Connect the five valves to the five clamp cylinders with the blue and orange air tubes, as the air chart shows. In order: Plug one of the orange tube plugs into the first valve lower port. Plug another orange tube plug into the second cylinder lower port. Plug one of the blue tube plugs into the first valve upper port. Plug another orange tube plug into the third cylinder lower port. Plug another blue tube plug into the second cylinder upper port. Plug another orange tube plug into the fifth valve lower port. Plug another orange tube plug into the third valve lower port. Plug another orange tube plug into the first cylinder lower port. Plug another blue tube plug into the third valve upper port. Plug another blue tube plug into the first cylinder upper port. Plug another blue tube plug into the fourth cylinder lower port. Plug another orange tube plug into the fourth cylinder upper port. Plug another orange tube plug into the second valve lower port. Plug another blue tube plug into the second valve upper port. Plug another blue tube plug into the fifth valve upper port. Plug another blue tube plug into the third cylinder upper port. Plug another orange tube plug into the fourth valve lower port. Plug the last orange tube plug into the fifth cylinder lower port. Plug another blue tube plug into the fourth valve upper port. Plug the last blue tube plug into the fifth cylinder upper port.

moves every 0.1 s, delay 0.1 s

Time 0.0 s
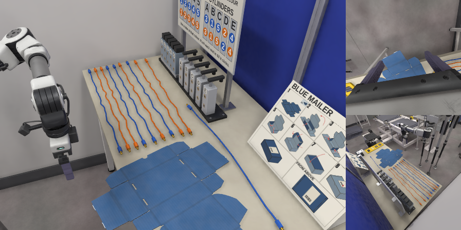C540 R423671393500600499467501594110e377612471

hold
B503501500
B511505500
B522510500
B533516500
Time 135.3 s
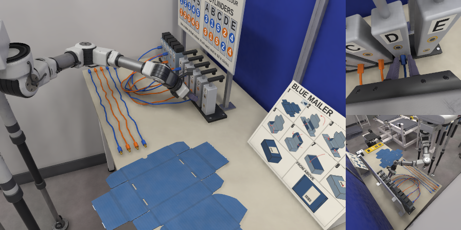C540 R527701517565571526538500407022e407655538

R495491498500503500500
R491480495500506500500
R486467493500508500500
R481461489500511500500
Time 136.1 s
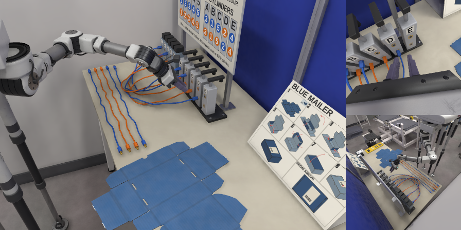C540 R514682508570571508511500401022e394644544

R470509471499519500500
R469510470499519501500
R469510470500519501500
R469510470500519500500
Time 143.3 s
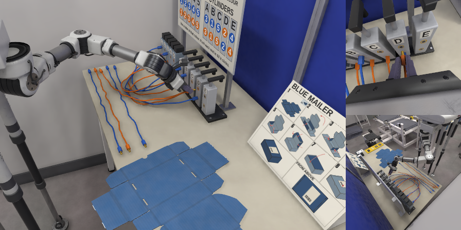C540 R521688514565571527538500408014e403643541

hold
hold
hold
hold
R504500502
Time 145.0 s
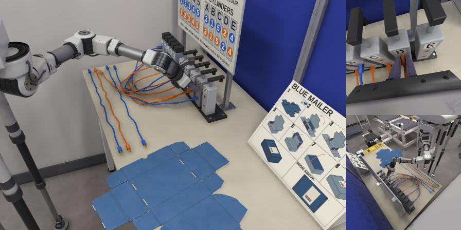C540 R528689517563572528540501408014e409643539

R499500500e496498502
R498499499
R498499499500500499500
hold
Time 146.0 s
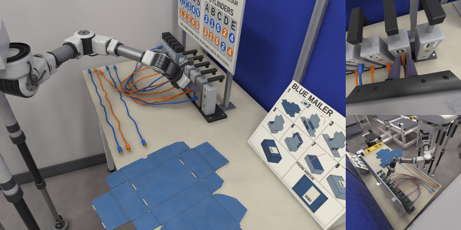C540 R528689517565571528539500408022e408642539

R499500500
hold
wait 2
R493493498500496500500
R485486496500492500500
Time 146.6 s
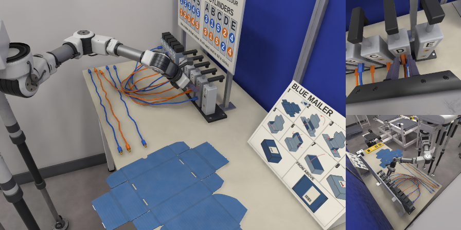C540 R527689517565571528539500408022e407642539

R476481497500487500500
R468481502500483500500
R460488513500483500500
R455497524500483501500
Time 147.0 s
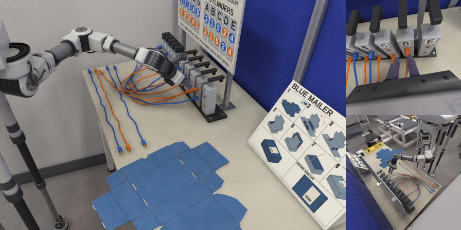C540 R517681516559571539555500417022e405639540

R452504531500483501500
R453507533501484500500
R453509534501485500500e463501508
R452509533500485501500
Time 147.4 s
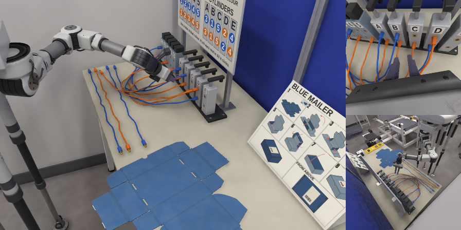C540 R498682528548571552573500432022e392639545

R452508533500485501500
R453508533500485501500
R453508533500485500500
R453508532500485500500
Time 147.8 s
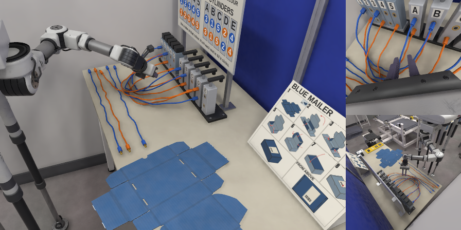C540 R477685543535571561586500450022e376640547

R452508532500485500500
R453508532500485501500
R453508532500485501500
R453507531500485500500e467500493
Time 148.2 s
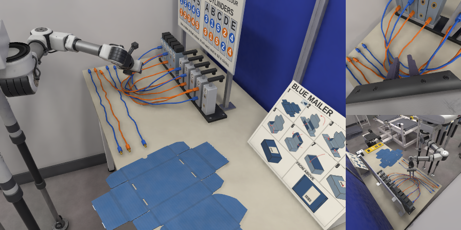C540 R457688557521571567595500470022e359642546

R452507531500485500500
R452507531501485500500
R453508531501485500500
R453508531500485500500
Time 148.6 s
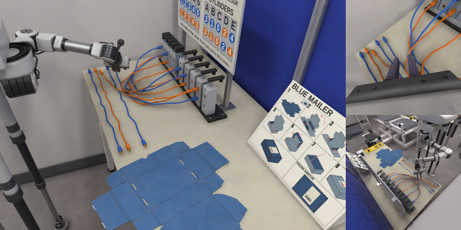C540 R437692570506571571600500492022e344643542

R453508530500485501500
R455509528500484501500
R464513522500483500500e492501496
R475517515500482500500e505492503
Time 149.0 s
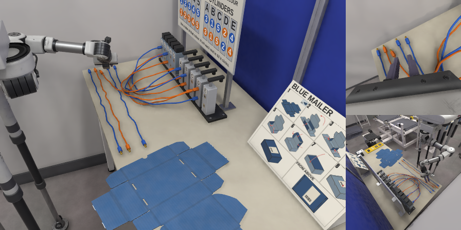C540 R417695584489571570599500515022e333645538

R486519507501482500500e516489508
R493520502501482500500e522494510
R496518500500485500500e522497509
R498513499500490500500e516500506
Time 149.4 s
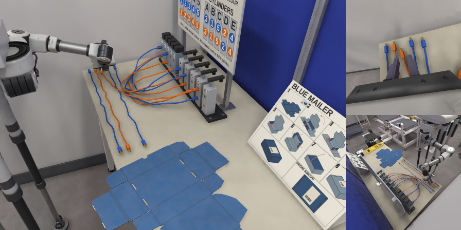C540 R409704588471570565591500541022e338642540

R499506499500495500500e508498503
Re504500501
hold
hold
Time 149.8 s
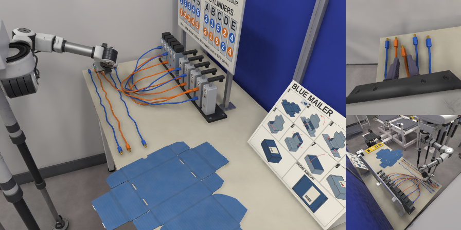C540 R409707587465570562587500549022e342641542

hold
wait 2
R497502507
R493505514500499500500
R491509516
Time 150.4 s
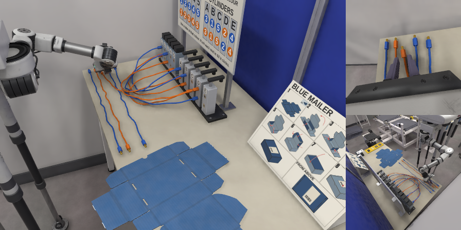C540 R408708589465571562587500549022e342641542

R493511514
R495510509
R498509504
R499506501
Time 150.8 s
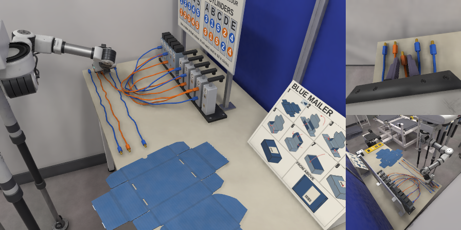C540 R405712595464571561587500550022e341643541

hold
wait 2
R500500500500500500478
hold
hold
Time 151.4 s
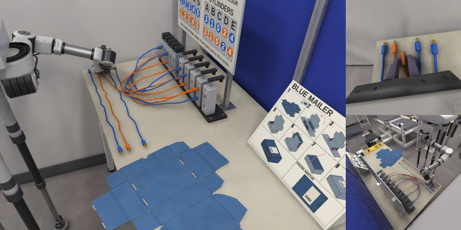C540 R405713595465571561587500550022e341644541

hold
hold
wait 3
R501489501500502500500
R501476501500505500500
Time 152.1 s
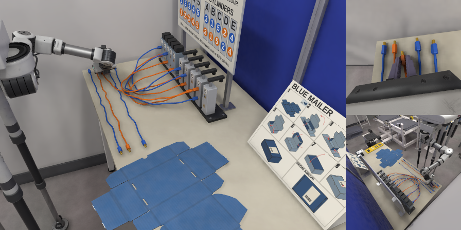C540 R405713595465571561587500550014e341644541

R501462500500508500500
R502453500499510500500
R508451502499512500500
R514456504500515500500
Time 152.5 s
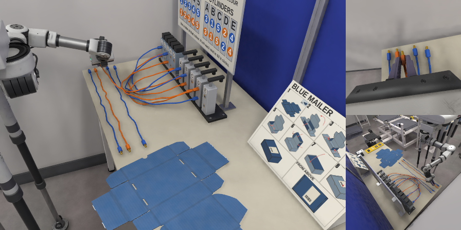C540 R406698595471571565592500540014e336634540

R524469505500517500500
R531483507500518500500
R537492508500519500500
R538496508500519500500
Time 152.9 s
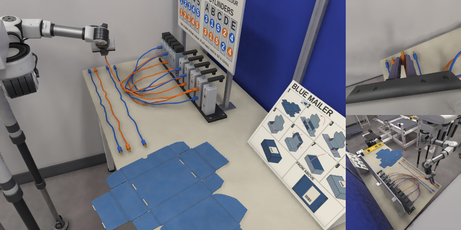C540 R415684597488571569599500517014e335626538

R538498508500519499500
R538498508500519499500
R539498507500519500500e513500505
R539498507500519500500e514499505
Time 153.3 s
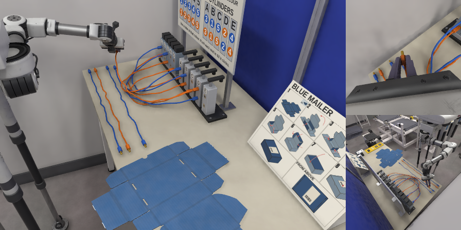C540 R431683600508571570599500489014e340627540

R538498507500519499500e511501504
R538498506500519499500e512501504
R538497506500519499500
R538497506500518500500
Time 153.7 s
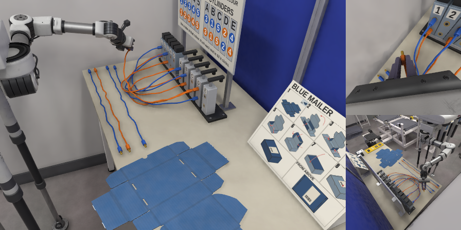C540 R448682603527571565592500461014e346627542

R538498505500519500500
R538498505500519499500
R536500506500519499500
R534504505500518499500
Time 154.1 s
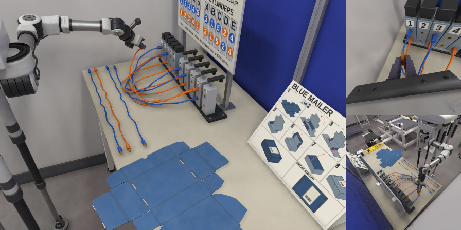C540 R465681605544571555578500437014e354628545

R528512504500518500500
R522520503500517500500
R515524503500514500500
R510526502500512499500
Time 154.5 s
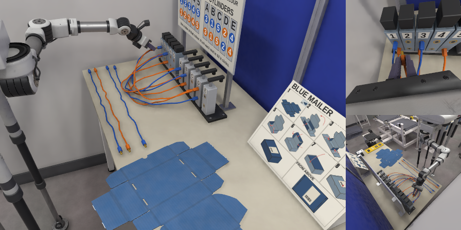C540 R477686607557571542559500419014e362634546

R508526501500511499500
R507525501500510500500
R506521501500509500500
R505516501500507500500
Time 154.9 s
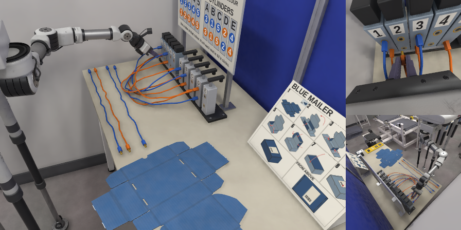C540 R481697608564570531544500410014e365643546

R503509500
R501503500501501500500
hold
hold
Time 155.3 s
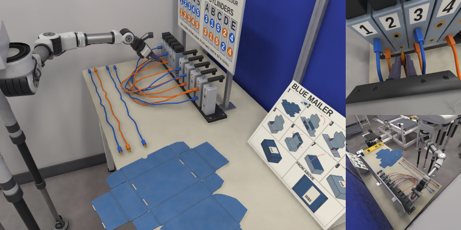C540 R483702608566570527538500408014e367648546

hold
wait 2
R504499502499501500500
R508499503
R509500503
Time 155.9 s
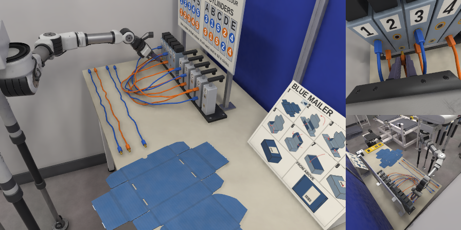C540 R484701609566570526538500407014e368648546

R508500503
R508499504
R508500503
R509500504
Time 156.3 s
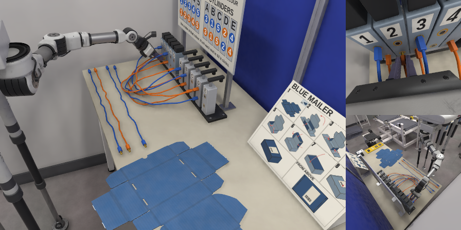C540 R487702610566571526537499407014e372648546

R509499504501500499500
R509499504
R508499504
R506499503
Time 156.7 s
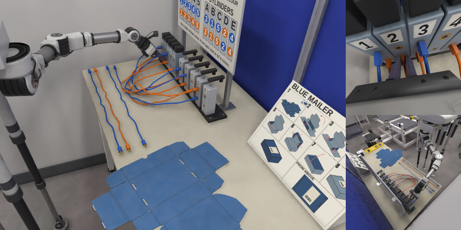C540 R489702611565571526537500407014e376648546

R505499502
R502499501
R499499499
R498499499
hold
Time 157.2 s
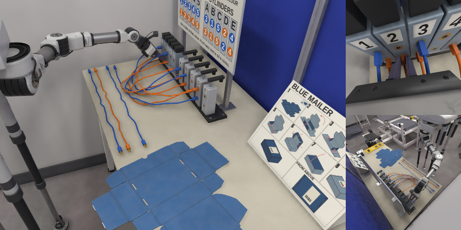C540 R489702611566570527538500407014e375648546

hold
R499499499500500500514
R499499499500500500508
hold
hold
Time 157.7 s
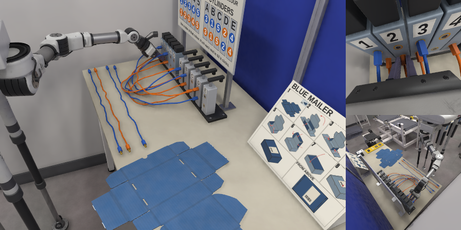C540 R489702610566570527538500407021e375648546

hold
hold
hold
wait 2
R495490499500498500500
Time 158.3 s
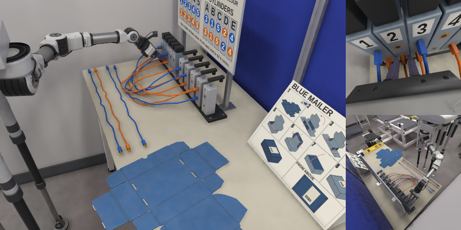C540 R489701610566570527538500407022e374648546

R489478497500495500500
R483465495500492500500
R479459493499489500500
R473465494500485500500
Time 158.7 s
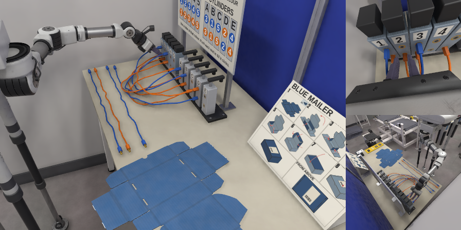C540 R483690609564570533546500411022e368641547

R468478494500482501500
R467493495499481501500
R467503496499481500500
R466510497500481500500
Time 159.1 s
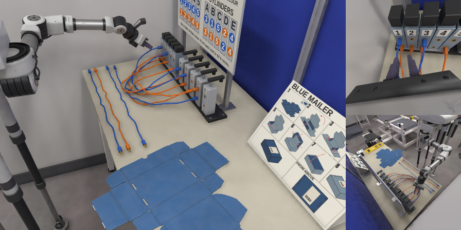C540 R470683606552570548567500426022e357628545

R466511496500481500500
R466511496500481500500
R466511496500481500500e488502497
R466511495499481500500e489502497
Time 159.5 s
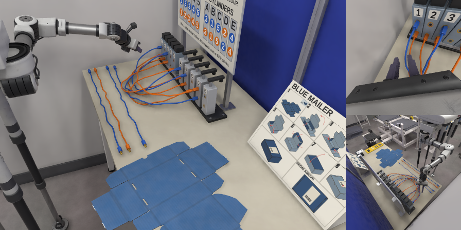C540 R455687605537570561585500448022e349629543

R465511495499480501500e489503497
R465511495500480501500e490502497
R466511495500481500500
R466511495500481500500
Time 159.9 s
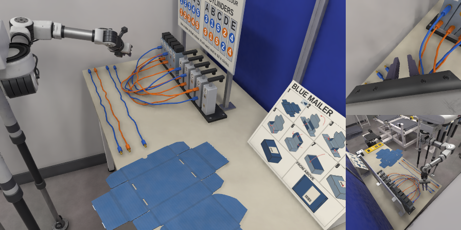C540 R440691603518571569597500475022e344630542

R467512495500481501500
R473514495500481501500
R479517496500481500500
R486521498500481500500
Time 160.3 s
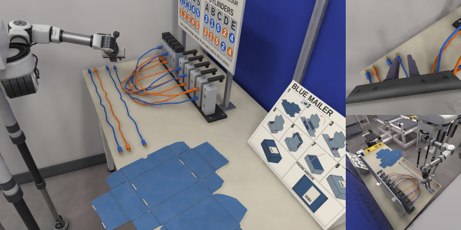C540 R427697601498571571600500503022e342633541

R491524498499482500500
R496520498500485500500
R498515499500489501500
R499508500
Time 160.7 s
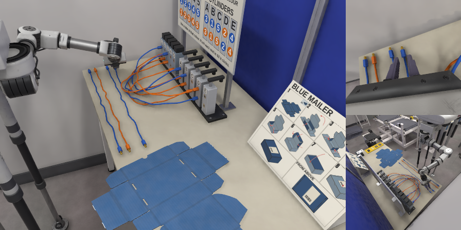C540 R423706600481571568596499527022e348640544

R500503500500499500500
hold
hold
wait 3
R498502508500499500500
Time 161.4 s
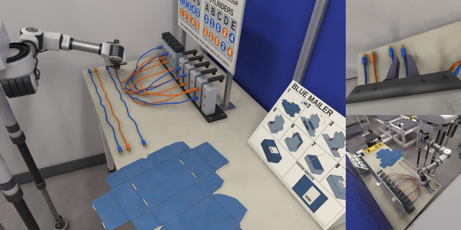C540 R423707600479571567596500529022e350641544

R496505516
R496508517
R496510514
R497510510
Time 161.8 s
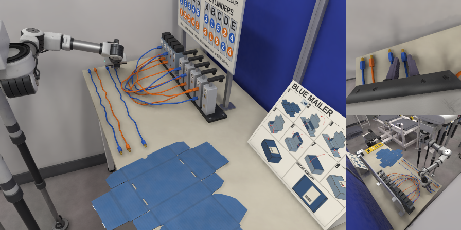C540 R422709605479571567595500530022e350642544

R498510505
R500506502
hold
hold
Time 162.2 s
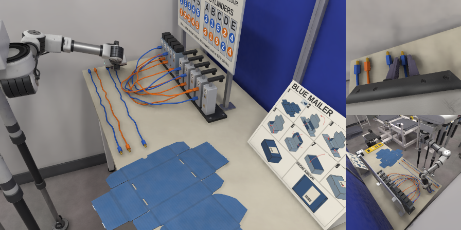C540 R421713608479571567595500530022e351644544

hold
R500500500500500500478
hold
hold
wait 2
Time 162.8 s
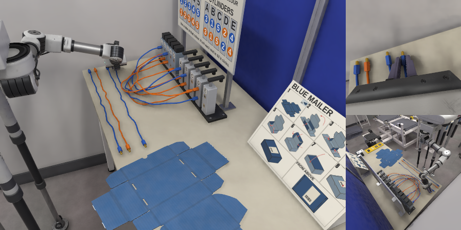C540 R421713608479571567595500530015e351644544

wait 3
R500489500500502500500
R500477500500504500500
R501464500500506500500
R503455500500508500500
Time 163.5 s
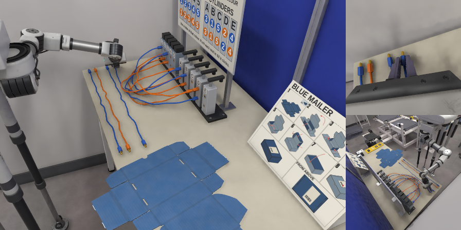C540 R421708608481571568596500527014e349642544

R506452500500511500500e486468495
R511455500500513500500
R519467501500516500500
R527481501500517500500
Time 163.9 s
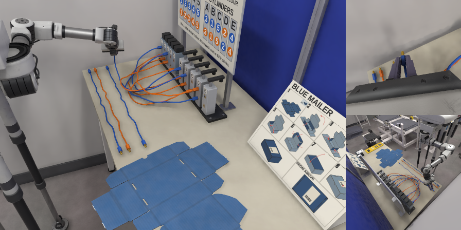C540 R424689608491571570599500512014e344629542

R531491501500518500500
R533495501500518500500
R533497501500518500500
R533498500500518500500
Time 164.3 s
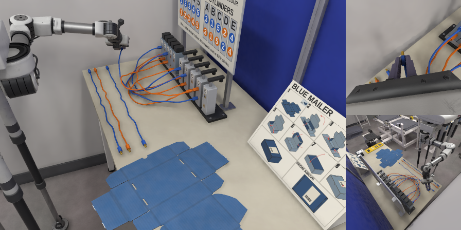C540 R437683608510571570599500486014e345627542

R532497500500518499500
R533497499500518499500
R533497499500518500500
R532497499500519500500e512498503
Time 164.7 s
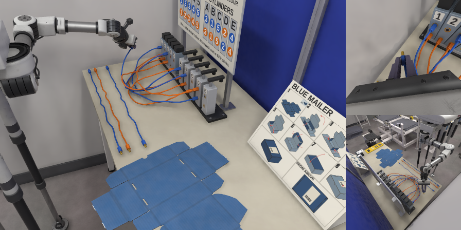C540 R451682608528571565592500460014e349628543

R532496499500519499500
R532496499500518499500
R532498499500518500500
R530500499500518500500
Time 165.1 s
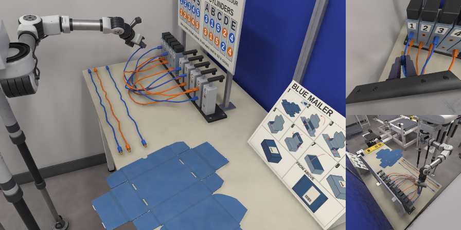C540 R465681608545571555577500437014e354628545

R527503499500518500500
R524507501500518500500
R520513502500518500500
R517516502500517499500
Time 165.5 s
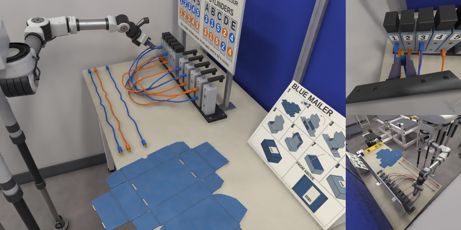C540 R477682607558571541558500418014e361632546

R512514502501514499500
R508510501501510500500
R504505501500505500500
R501502500
